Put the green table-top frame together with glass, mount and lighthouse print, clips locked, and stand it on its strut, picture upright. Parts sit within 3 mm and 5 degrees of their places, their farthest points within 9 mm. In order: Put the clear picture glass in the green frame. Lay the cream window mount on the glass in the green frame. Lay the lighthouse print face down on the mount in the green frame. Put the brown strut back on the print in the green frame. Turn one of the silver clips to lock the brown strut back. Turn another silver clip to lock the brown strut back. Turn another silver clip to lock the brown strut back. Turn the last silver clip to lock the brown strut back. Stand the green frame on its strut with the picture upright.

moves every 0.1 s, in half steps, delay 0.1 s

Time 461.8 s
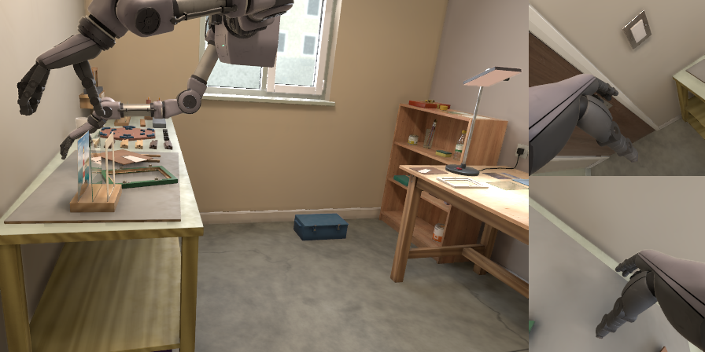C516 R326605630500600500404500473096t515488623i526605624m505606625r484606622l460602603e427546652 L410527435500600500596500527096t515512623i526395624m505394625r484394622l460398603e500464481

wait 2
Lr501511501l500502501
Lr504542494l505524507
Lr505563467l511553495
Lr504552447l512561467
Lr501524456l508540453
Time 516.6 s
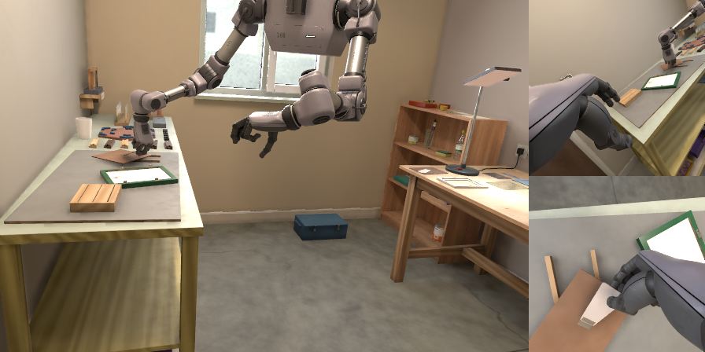C516 R372601665446577535564564458016t515531625i522562625m505562625r489540567l473538559e441521699 L495556515462589525589542483066t515494624i524412625m505413625r489460566l473462559e570529568

R489482508501500501500
R504506496503500503500
R510518493503500503500
R503512497501500504500
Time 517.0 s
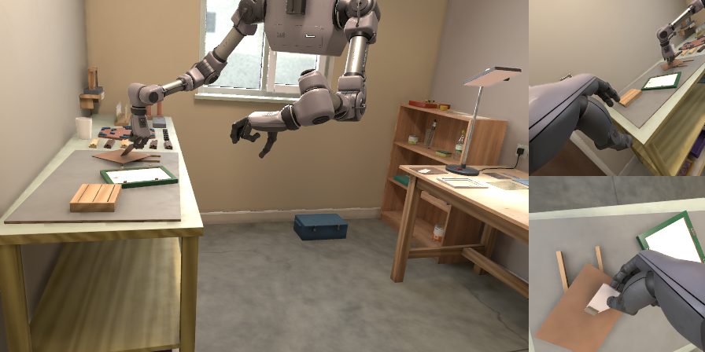C516 R369596667446576536563565459015t515531625i522562625m505562625r489540567l473538559e439518701 L495556516462589525589542483066t515494624i524412625m505413625r489460566l473462559e570529568

R499506501
hold
hold
Rt500503500i500498500m500498500
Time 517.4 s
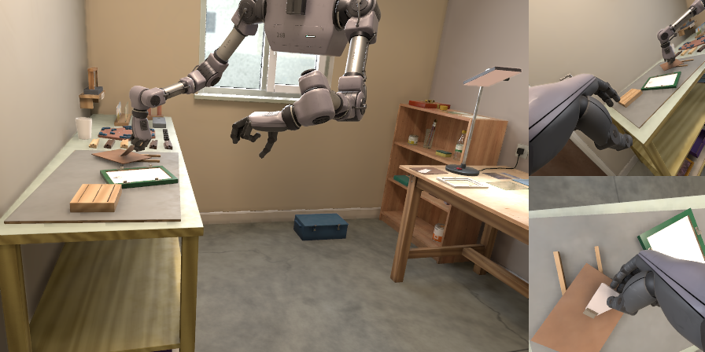C516 R370598667444575537562567459015t515531625i522562625m505562625r489540567l473538559e441519700 L495556516462589525589542483066t515494624i524412625m505413625r489460566l473462559e570529568

Rt500506500i500495500m500495500
hold
Rt500506500i499495500m500495500
Rt500506500i499494500m500495500
Rt500505500m500495500
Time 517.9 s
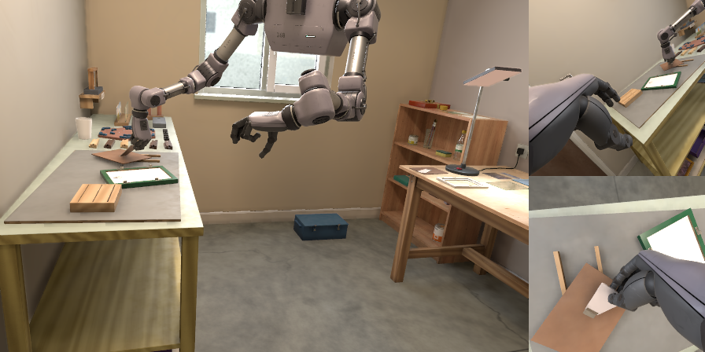C516 R370598667444575537562567459003t515538625i521556626m505556625r489540567l473538559e441519700 L495556516462589525589542483066t515494624i524412625m505413625r489460566l473462559e570529568

Rm500497500
Rt501513495i500494497m500495497r500500498
Rt503525489i499489495m500490494r500500497l500500498
Rt504532483i499485492m500486491
Rt504530485i499485493r500500497l500500497
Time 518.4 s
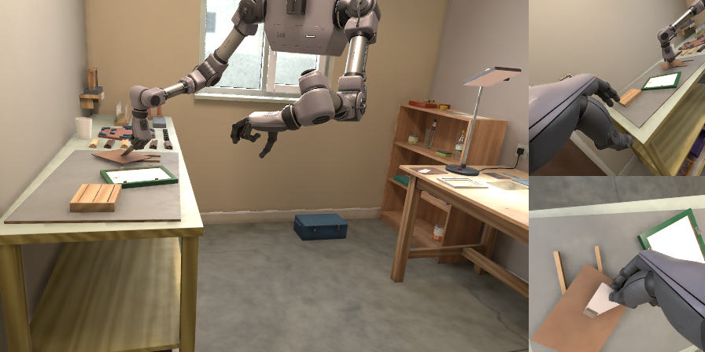C516 R370598667444574537562567459000t515541625i521554625m505554625r489540565l473538559e441519701 L495556516462589525589542483066t515494624i524412625m505413625r489460566l473462559e570529568

R500498500t505530485i499484493m500485492r500500497
R500490500l500500498
R500480500r500500497l500500498
R500470500
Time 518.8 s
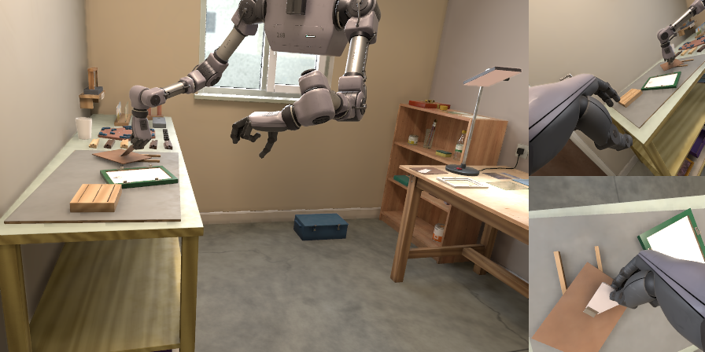C516 R370597667444574537562567459000t514542624i521554625m505554625r489540561l473538556e440519701 L495556515462589525589542483066t515494624i524412625m505413625r489460566l473462559e570529568

R500460500500498500500r500501497l500501498
R501448499501484499500
R509440495502468496500
R514428492502452496500r500501498l500501498
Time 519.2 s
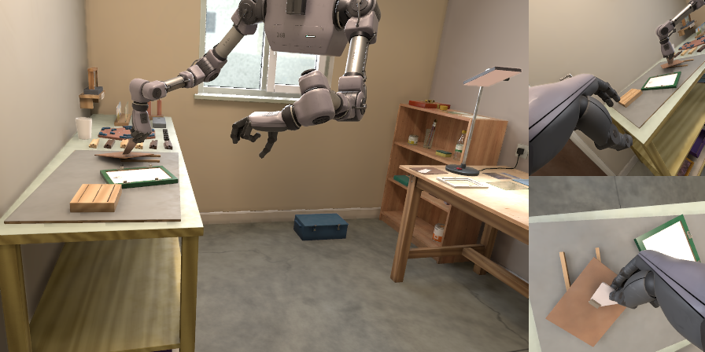C516 R370589667443575534564567462000t515542624i521554625m505553625r488541558l473538553e437513707 L495556515462589525589542483066t515494624i524412625m505413625r489460566l473462559e570529568

R520422486502444496500
R536430471502440496500
R549448456500440494500m500487493r500501499l500501499
R558474448499440496500
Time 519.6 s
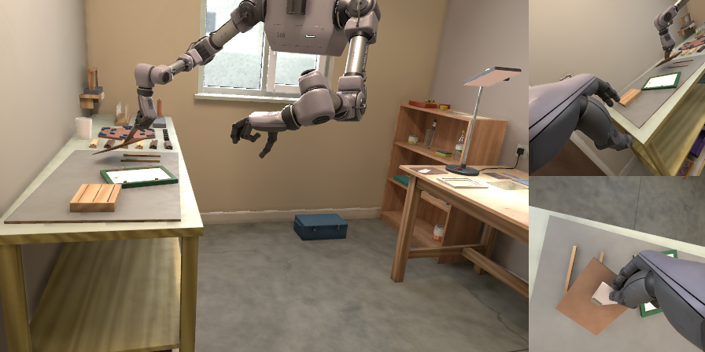C516 R373576664436576515574565485000t515542624i521554625m505553625r488542557l472539552e430496718 L495556516462589525589542483066t515494624i524412625m505413625r489460566l473462559e570529568

R561490442499440496500
R562500441500442497500
R562502438500440497500
R559502440500440497500
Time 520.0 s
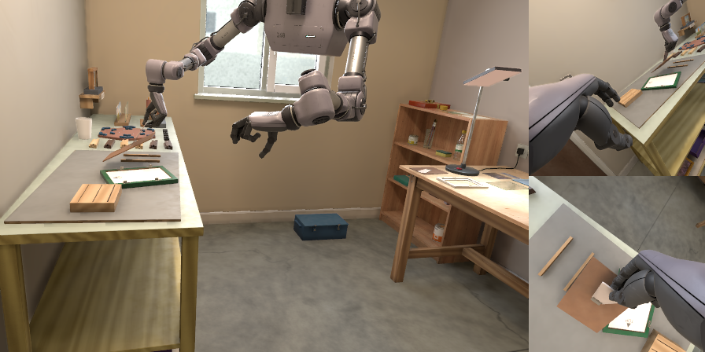C516 R387571650439578484575563522000t515542624i521554625m505553625r488543556l472540551e434501718 L495556516462589525589542483066t515494624i524412625m505413625r489460566l473462559e570529568

R558502442500442497500
R552502447499450499500
R541500456499460499500
R523500475500476500500
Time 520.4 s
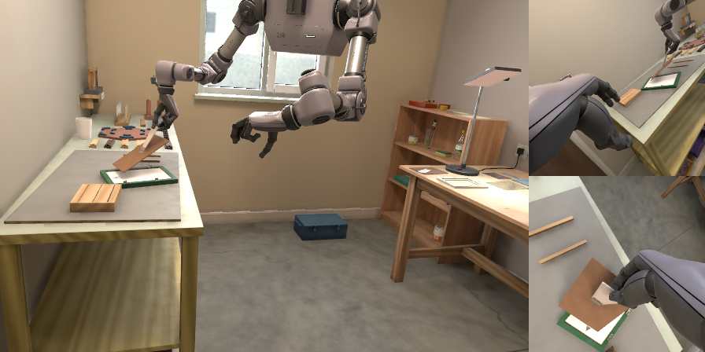C516 R400571637452579461561561550000t515542624i521554625m505553625r488543556l472540551e447518710 L495556515462589525589542483066t515494624i524412625m505413625r489460566l473462559e570529568

hold
hold
hold
hold
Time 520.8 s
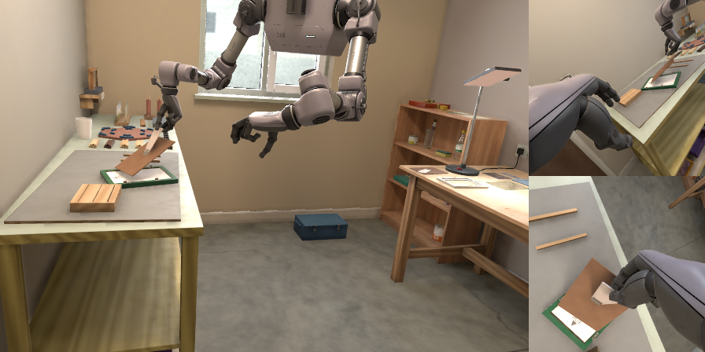C516 R403571633457579456555561557000t515542624i521554625m505553625r488543556l472540551e451522707 L495556516462589525589542483066t515494624i524412625m505413625r489460566l473462559e570529568

R500514497497498508500
R500526497494496517500
R504532499494494522500
R503530500494494522500
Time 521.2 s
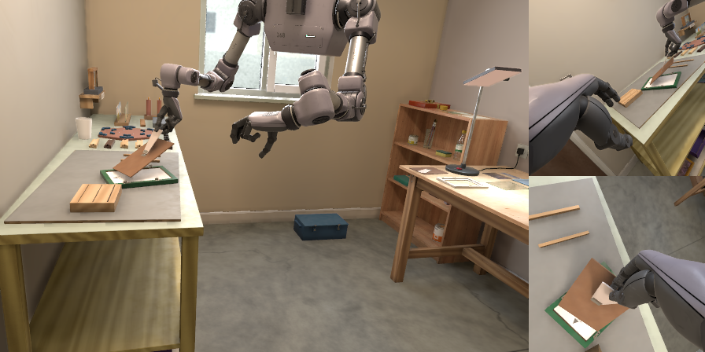C516 R403574633453576454551565556000t515542624i521554625m505553625r488543556l472540551e456525706 L495556515462589525589542483066t515494624i524412625m505413625r489460566l473462559e570529568

R500530497497496514500
R497526494500502506500
R500516480500512503500
R506508463499522501500
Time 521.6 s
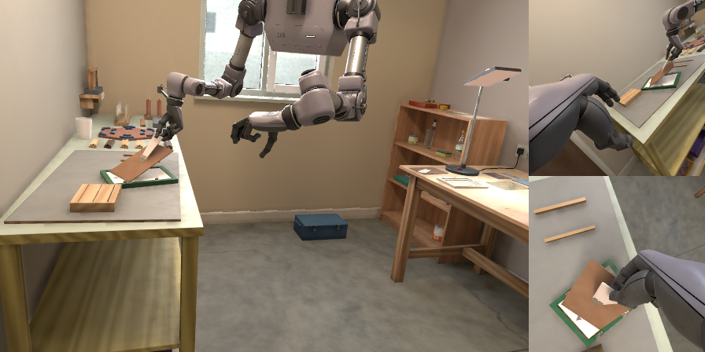C516 R402580632447570452543571556000t515542624i521554625m505552625r488543556l472540551e465530704 L495556516462589525589542483066t515494624i524412625m505413625r489460566l473462559e570529568

R509502455500526500500
R505500456500526500500
R501500463500522500500
R499502470500516500500
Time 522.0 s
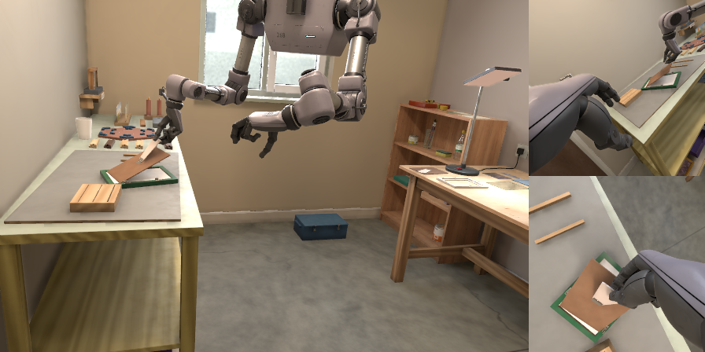C516 R403581626441569460550571549000t515542624i521554625m505552625r488543556l472540551e472536689 L495556515462589525589542483066t515494624i524412625m505413625r489460566l473462559e570529568

R503510486500508503500
R508518500498502504500
R511526509496500504500
R510528507497500506500
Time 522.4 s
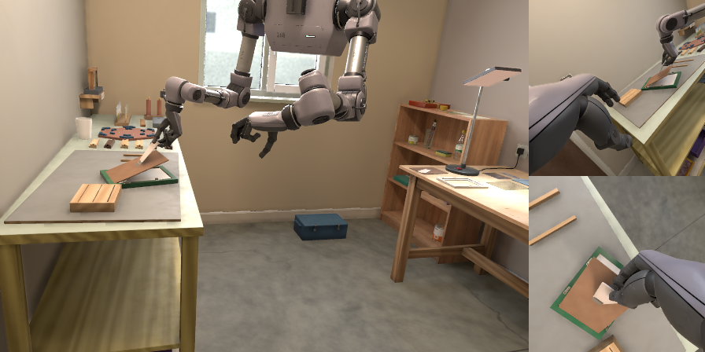C516 R404583621436569465554572544000t515542624i521554625m505552625r488543556l472540551e475538683 L495556515462589525589542483066t515494624i524412625m505413625r489460566l473462559e570529568

R508532506497500506500
R510532504497500506500
R508528506496500504500
R508524506497500503500
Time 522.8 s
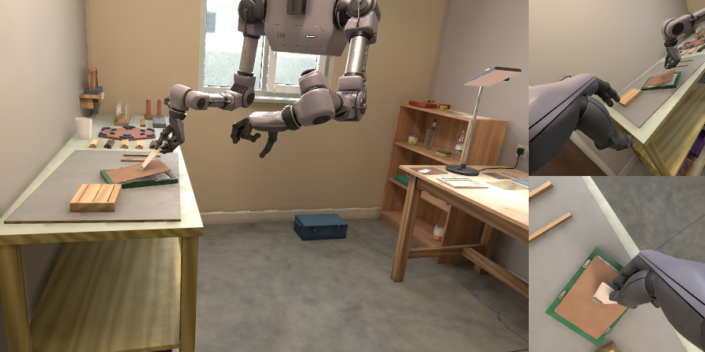C516 R406589622434566464551575542000t515542624i521554625m505552625r488543556l472540551e480538685 L495556516462589525589542483066t515494624i524412625m505413625r489460566l473462559e570529568

R504518504498500504500
R504516502t504524489i499487495m500491495
R503512500t501508497i500496498m500497498
Rt500499500i500501500m500501500
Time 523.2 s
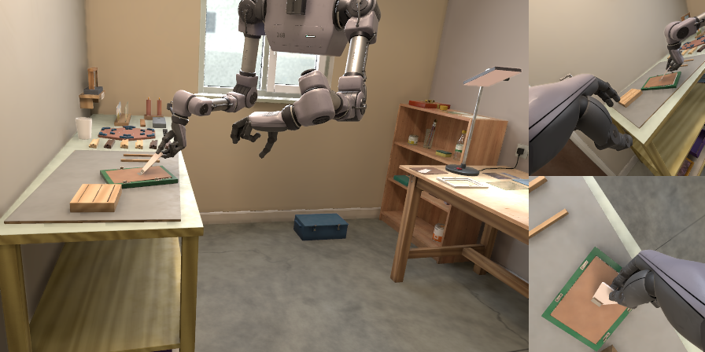C516 R407594623432564463549577541000t515541624i521554625m505553625r488543556l472540551e483538685 L495556516462589525589542483066t515494624i524412625m505413625r489460566l473462559e570529568

hold
Ri500501500m500501500
Rt500500499i500501500m500501500
Rt500498499i500503500m500503500
Rt500493499i501507500m500508500r500499503l500499502
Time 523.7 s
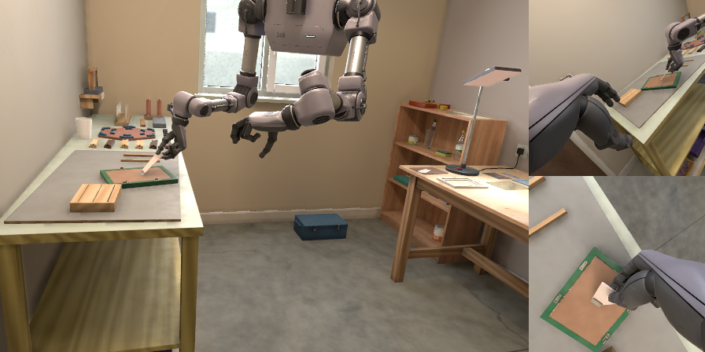C516 R407594623432563463549577541002t515539625i521556625m505554625r488543556l472540551e483538685 L495556516462589525589542483066t515494624i524412625m505413625r489460566l473462559e570529568

Rt500491500i501508500m500508501r500498506l501498505
Rt500494500i500505500r500498508l501498506
Rm500502500l500499505
Rr500499504l500500504
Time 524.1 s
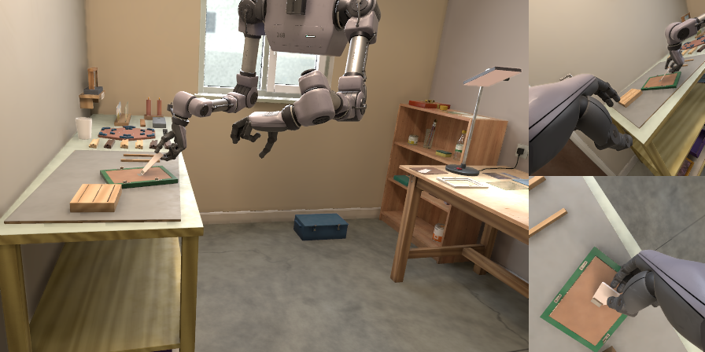C516 R407594623432563463549577541017t515531624i522563625m505562626r489540562l473538556e483538685 L495556516462589525589542483066t515494624i524412625m505413625r489460566l473462559e570529568

hold
Rr500500502
hold
hold
R504496502 L480494508501500501500t500495500i500505500m500503500
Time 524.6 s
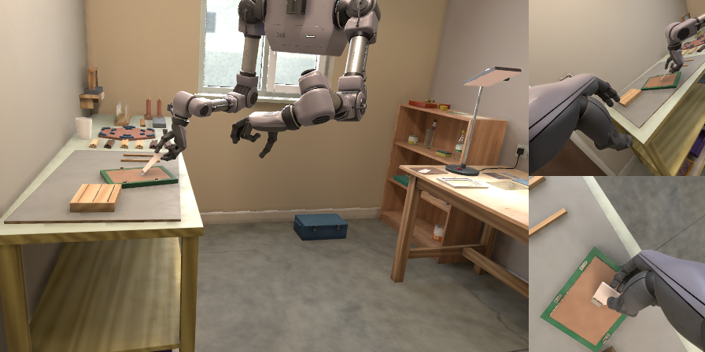C516 R407594623432563463549577541017t515531624i522563625m505562625r489540566l473538559e483538685 L495556516462589525589542483066t515494624i524412625m505413625r489460566l473462559e570529568

R508490506 L457488516503500506500t500491500i499508500m500507500
R515484510 L436480525504500507500t500488500i499511500m500510500
R524478513 L427478528505500509500t500488500i499511500m500511500
R535470519 L422478531505498509500t500490500i499511500m500511500
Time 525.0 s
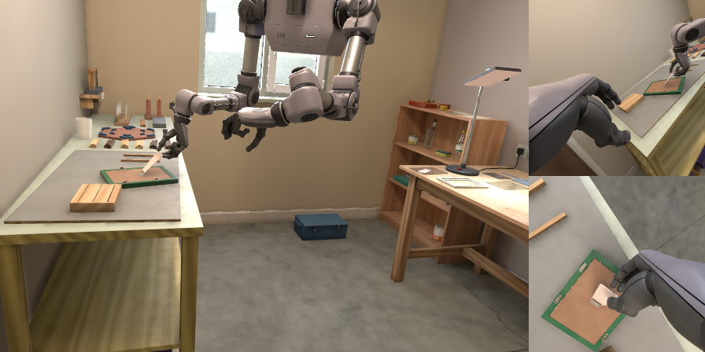C516 R409592624432563463549577541017t515531624i522563625m505562625r489540566l473538559e484538687 L485553519459587527587546484048t515484624i523422625m505421625r489460566l473462559e565529570

R539462518497502497500i500498500m500499500 L422478531505498509500t500491500i499511500m500511500
R533466491490512490500t500501500 L434480527503500509500t500491500i499511500m500511500
R524468455481522483500t501507498i500496499m500497499r500500498l500500499 L447484520501500507500t500491500i500504500m500509500
R519466424474532473500t500501501i500499500m500500501r500499500l500499500 L471492511t500497500i500504500m500504500
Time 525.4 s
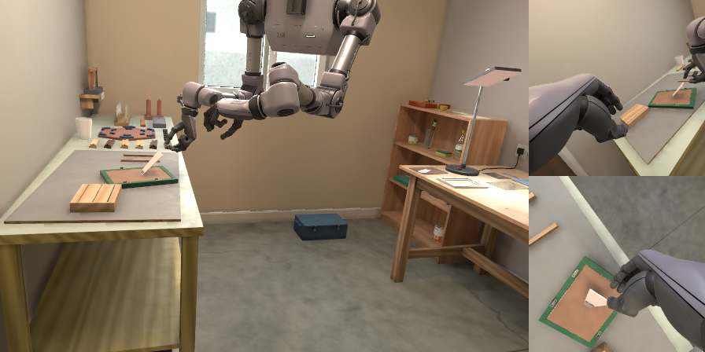C516 R417585625433565464555576534015t515531624i522561625m505562625r489540566l473538559e490537690 L470548525454584530585552486023t515473624i522435625m505434625r489460566l473462559e553528574

R523462414471538464500t500504499i500497499m500498499r500500499 L490496504t500497500i500503500m500503500
R523456409473540460500t499496501i500502500m500501500r500500501l500500501 Lt501498499i500502500
R523456409474540458500t500498500 Lt501488496i500506498m500506498r500500498l500500499
R522454404476542454500t500498501i500502501m500501501 Lt500499500i500501500m500501500r500501500l500500501
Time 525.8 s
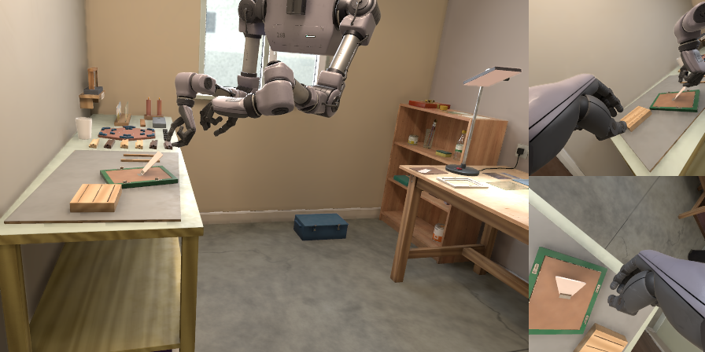C516 R421578610439572467575566507010t515535623i522559625m505560624r489540565l473537559e484539678 L468547526453583530584552486016t515469624i522438625m505438625r489460566l473462559e550527575

R522456407478540451500 Lt500496499i500502499m500502499r500500499l500500499
R522456407481538449500 Lt500506502i500497501m500498501r500500501l500500501
R522456407483538447500 Lt500501500i500499500m500500501
R520456406486538445500 Lt501494498i500503499m500503499r500500499l500500499
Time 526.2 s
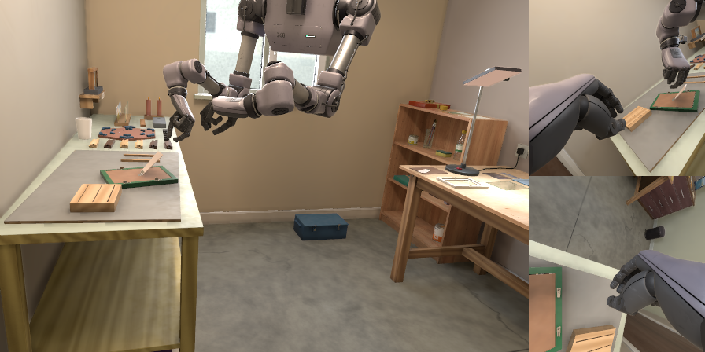C516 R426569591456585470589537474014t515532624i522561626m505561625r489540566l473538560e475539666 L468547526453583530584552486009t515465623i522440624m505441624r489460565l473462559e551527575

R520456406490536443500 Lt500501500i500498500m500499500r500500501l500500501
R518456408493532443500 Lt500496499i500501500m500501499r500500499l500500499
R519456407493530440500 Lt500494499i500502500m500502499r500500497l500500498
R519458407494528439500 Lt501491497i500505499m500505498r500500497
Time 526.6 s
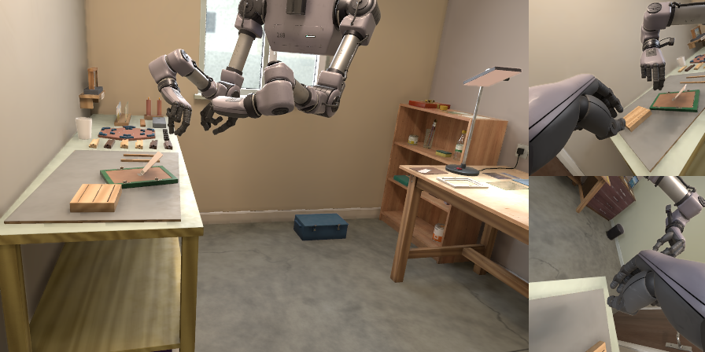C516 R433559569489595471585494447014t515533624i522561626m505561625r489540566l473538560e465536654 L468547526453583530584552486009t515464623i522439624m505441624r489460565l473462559e551527575

R519460407499524438500 Lt501493498i500503499m500503499r500500497l500500497
R518460408501522438500 Lt499509503i500497501m500495502r500500503l500500502
R516462413503520439500 Ll500500503
R514466420503516445500 Lm500495502
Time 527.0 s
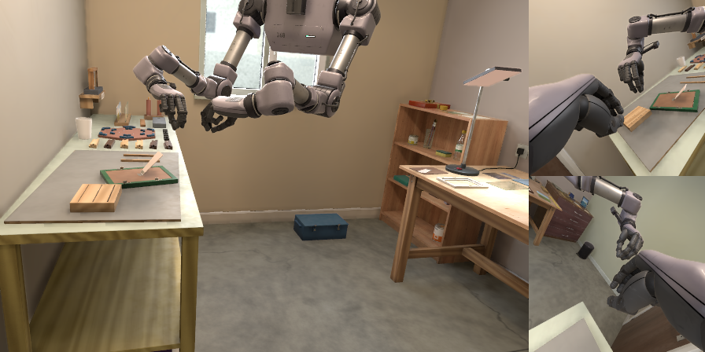C516 R437552552521593471568464435014t515533624i522561626m505561625r489540566l473538560e457530642 L468547526453583530584552486000t516458621i521442624m505444623r489460563l473462556e551527575

R513474435502510456500
R506486463502506473500
R503496486
hold
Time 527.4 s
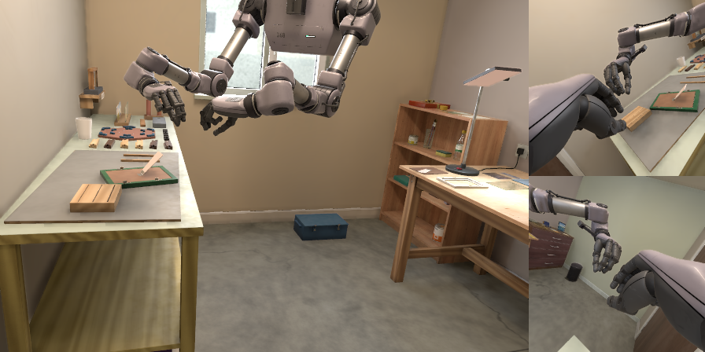C516 R441546539548583470547447429014t515533624i522561626m505561625r489540566l473538560e453525632 L468547526453583530584552486013t515467624i522439625m505439625r489460566l473462560e551527575

R500500500
B500499499
B501493492
B501482478
L494500503501500501500 B501469462
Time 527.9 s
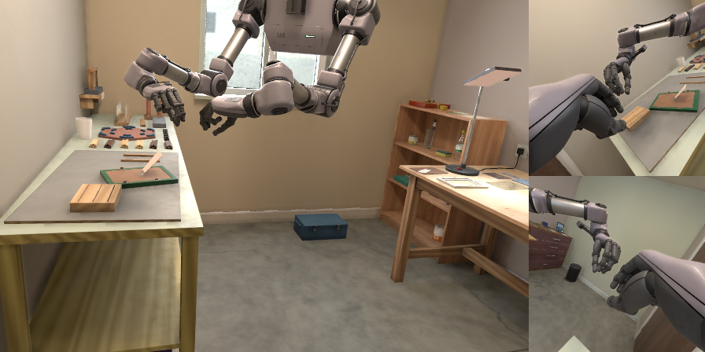C516 R440546540547583469547447429014t515533624i522561626m505561625r489540566l473538560e452525633 L466547527454583530584552486013t515467624i522439625m505439625r489460566l473462560e549527575

B501457447
B502448437
L499500501 B501442430
B501439427
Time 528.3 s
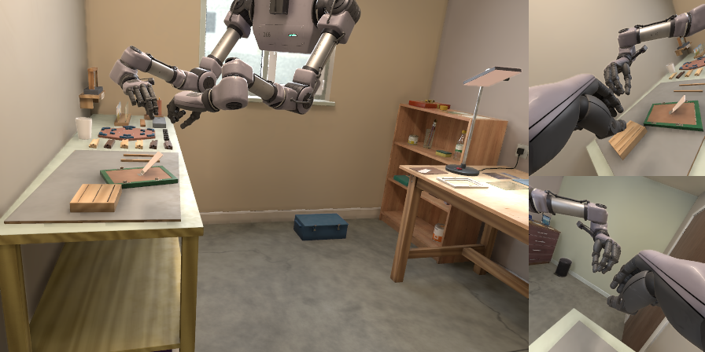C516 R412546564542583463536447423014t515533624i522561626m505561625r489540566l473538560e437525655 L436547547458583537581553474013t515467624i522439625m505439625r489460566l473462560e525527583

B501440428
B501446435
B501454444
B501466458
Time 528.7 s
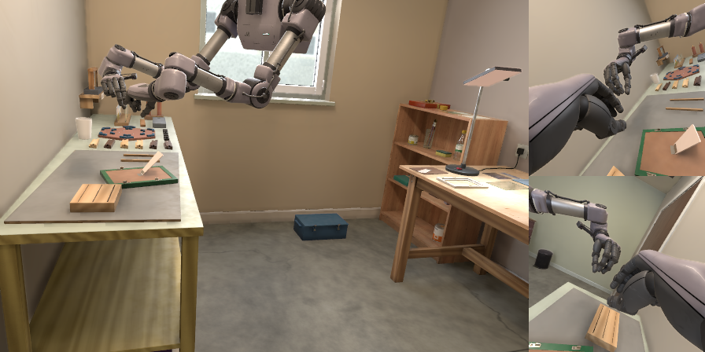C516 R376546606534583455520447417014t515533624i522561626m505561625r489540566l473538560e420525689 L397547585466583545574553458013t515467624i522439625m505439625r489460566l473462560e492527601

B501478472
B500491488
hold
hold
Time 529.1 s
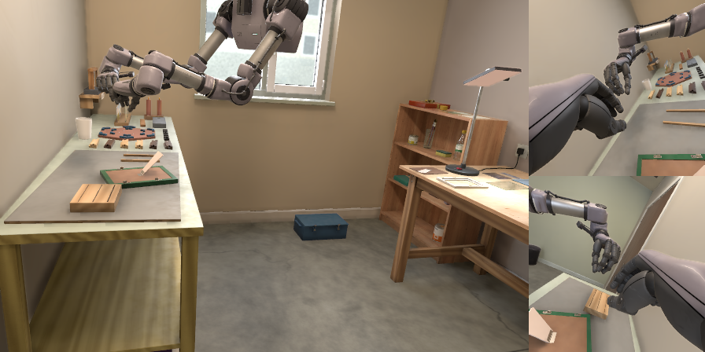C516 R364546626530583452512447416014t515533624i522561626m505561625r489540566l473538560e416525705 L382548604470583548570553452013t515467624i522439625m505439625r489460566l473462560e479527611

hold
hold
hold
hold
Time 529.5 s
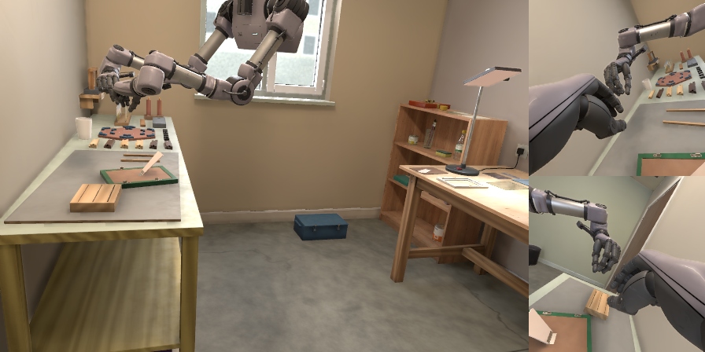C516 R365546625530583452512447416014t515533624i522561626m505561625r489540566l473538560e416525705 L383547603470583547570553452013t515467624i522439625m505439625r489460566l473462560e479527611

R500502500 L500502500
R500510500e500510500 L500510500e500510500
R500520500e500520500 L500520500e500520500
R500530500e500532500 L500530500e500532500
R500538500e500538500 L500538500e500538500
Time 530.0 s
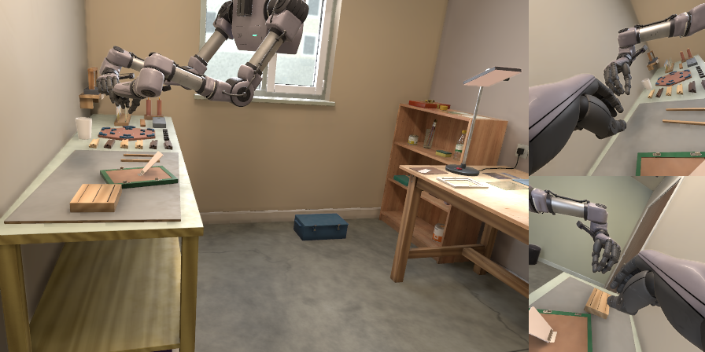C516 R365548625530583452512447416014t515533624i522561626m505561625r489540566l473538560e416527705 L383550603470583548570553452013t515467624i522439625m505439625r489460566l473462560e479529611

R500548500e500544500 L500548500e500544500
R500556500e500544500 L500556500e501544499
R500550500e500544500 L500550500e500544500
R500544500e500544500 L500544500e500544500
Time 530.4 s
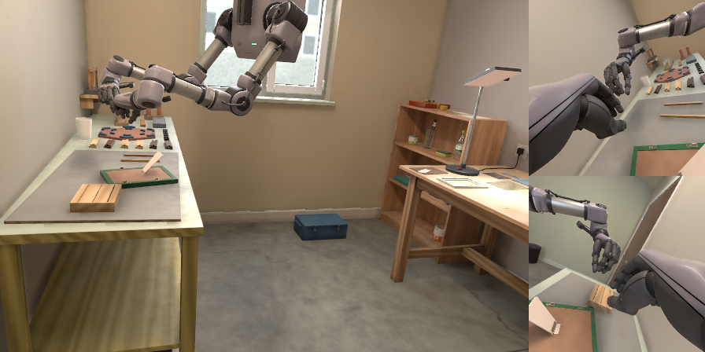C516 R365556625530583452512447416014t515533624i522561626m505561625r489540566l473538560e416535705 L383558603470583548570553452013t515467624i522439625m505439625r489460566l473462560e479538611

R500540500e500544500 L500540500e500544500
R500544500e500544500 L500544500e500544500
R500544500e500542500 L500542500e500542500
R500542500e500544500 L500542500e500542500
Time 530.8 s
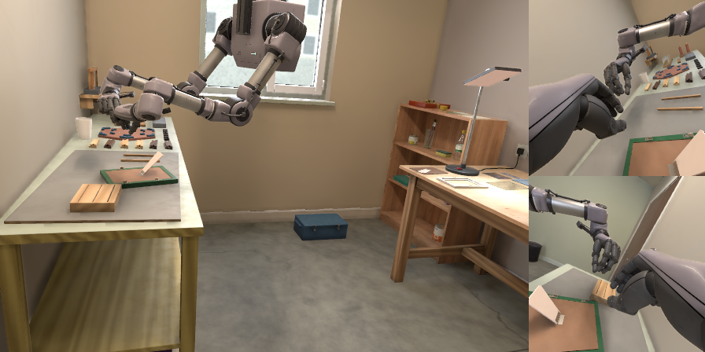C516 R365567625530583452512447416014t515533624i522561626m505561625r489540566l473538560e416544705 L383569603470583548570553452013t515467624i522439625m505439625r489460566l473462560e479547611

R500542500e500544500 L500542500e500542500
R500544500e500544500 L500544500e500544500
R500542500e500544500 L500542500e500544500
R500542500e500544500 L500542500e500544500
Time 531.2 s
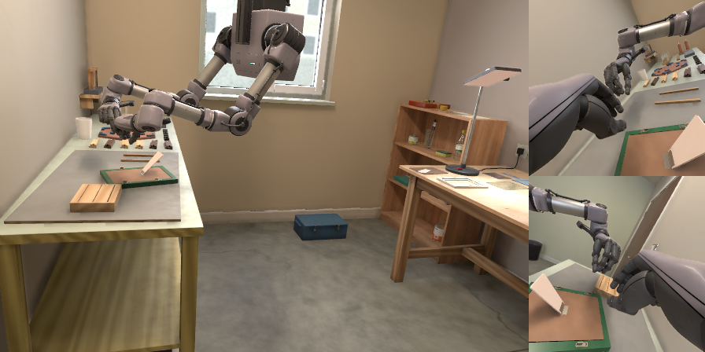C516 R365576625530583452512447416014t515533624i522561626m505561625r489540566l473538560e416553705 L383578603470583548570553452013t515467624i522439625m505439625r489460566l473462560e479556611

R500542500e500544500 L500542500e500544500
R500546500e500544500 L500546500e500544500
R500544500e500544500 L500546500e500544500
R500544500e500544500 L500544500e500542500
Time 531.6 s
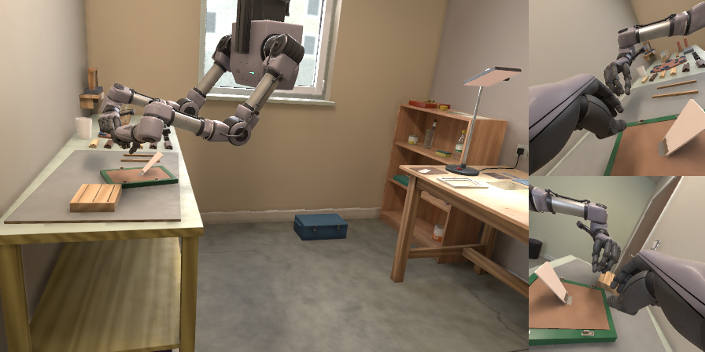C516 R365586625530583452512447416014t515533624i522561626m505561625r489540566l473538560e416563705 L383587603470583548570553452013t515467624i522439625m505439625r489460566l473462560e479565611

R500542500e500544500 L500542500e500544500
R500542500e500544500 L500542500e500544500
R500544500e500544500 L500544500e500544500
R500540500e500544500 L500540500e500542500
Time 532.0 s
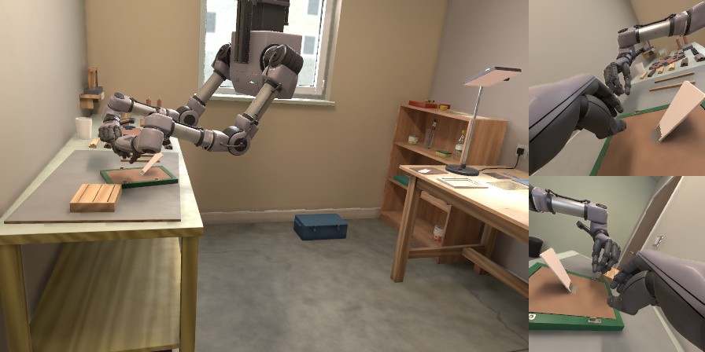C516 R365595625530583452512447416014t515533624i522561626m505561625r489540566l473538560e416572705 L383596603470583548570553452013t515467624i522439625m505439625r489460566l473462560e479575611

R500534500e500544500 L500532500e500542500
R500524500e500536500 L500522500e500534500
R500512500e500518500 L500512500e500518500
hold
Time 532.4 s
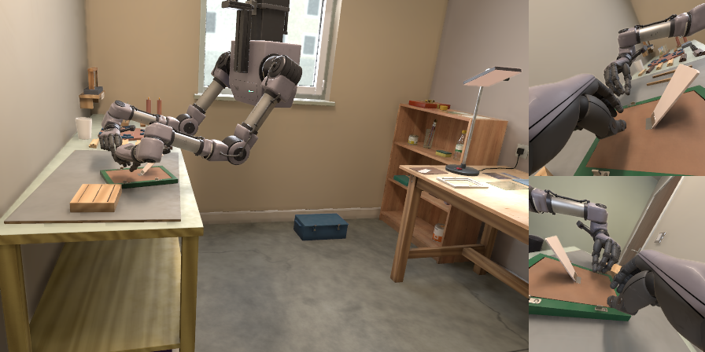C516 R365602625530583452512447416014t515533624i522561626m505561625r489540566l473538560e416580705 L383603603470583548570553452013t515467624i522439625m505439625r489460566l473462560e479583611

hold
hold
R501504501 L500504500
R503512506 L499516501
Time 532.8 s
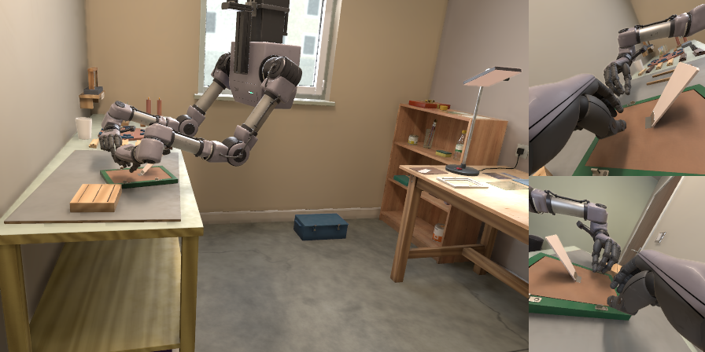C516 R365602625530583452512447416014t515533624i522561626m505561625r489540566l473538560e416581705 L383604603470583548570553452013t515467624i522439625m505439625r489460566l473462560e479584611

R505524509500502500500 L496530501500502500500
R511528506 L499536501
R514524500 L501534499
R513514490 L504532496
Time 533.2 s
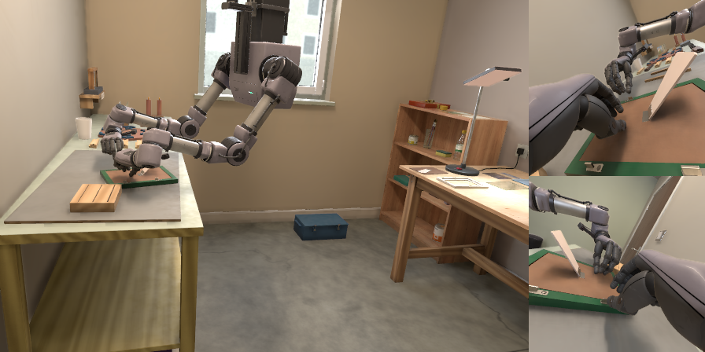C516 R366606627529583452511447416014t515533624i522561626m505561625r489540566l473538560e418582706 L383609603471583548570553451013t515467624i522439625m505439625r489460566l473462560e479583610

R513510485 L506536497t499505501
R515504481 L504530502t497512503
R517502478 Lt496517505
R515502478 Lt495522506
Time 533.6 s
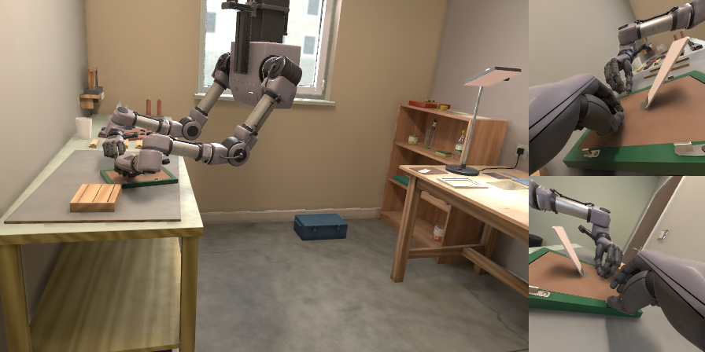C516 R368608624529583452512447416014t515533624i522561626m505561625r489540566l473538560e420583704 L383612601470583548569553451000t518454619i522439625m505439625r489460566l473462560e480583609

R508500479 Lt494525507
R497500486 Lt493528507
R492500491 Lt493531507
Lt492534507
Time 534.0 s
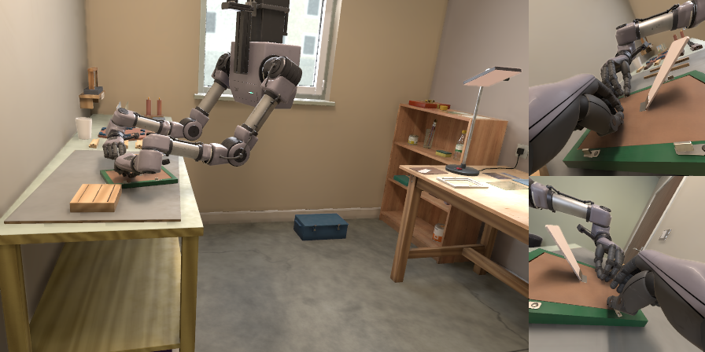C516 R370608619529583452512447416014t515532625i522561626m505561625r489540566l473538560e421583700 L383612601470582548569554451000t519454620i522439625m505438625r489460566l473462560e480583609

R497500500t499500500 Lt491536506
Lt491539506
Rt498500500 Lt490540505
Lt490541505
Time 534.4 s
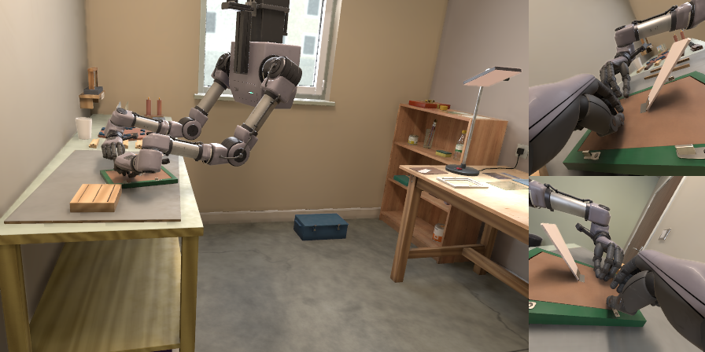C516 R370608618529583452511447416014t516532625i522561626m505561625r489540566l473538560e420582700 L383611602470582548569554451002t518456621i522439625m505438625r489460566l473462560e479583609

Rt497500500 Lt490542504
Rt497500499 Lt489543504
L506528503t489544503
R497502500t497501499
